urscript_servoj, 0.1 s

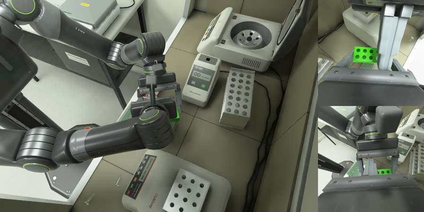R joints 75 -14 39 58 -106 101, 563 182 229, -43 63 -64, 83 56 0, 0. L joints 34 23 105 56 -97 -26, 591 176 169, 39 -57 -72, -83 -56 0, 100. Torso joints 775. Camera 772 -93 782, -28 41 -87, 89 44 -9
servoj([1.3046, -0.2411, 0.6791, 1.0174, -1.8426, 1.7661]) # right
rq_move(255) # right
servoj([0.5848, 0.3956, 1.8367, 0.9812, -1.7008, -0.4485]) # left
rq_move(23) # left
set_torso([0.775])

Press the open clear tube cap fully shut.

servoj([1.2808, -0.2643, 0.6898, 0.9925, -1.8278, 1.7632]) # right
rq_move(254) # right
servoj([0.5852, 0.3946, 1.8366, 0.9802, -1.7011, -0.4485]) # left
rq_move(46) # left
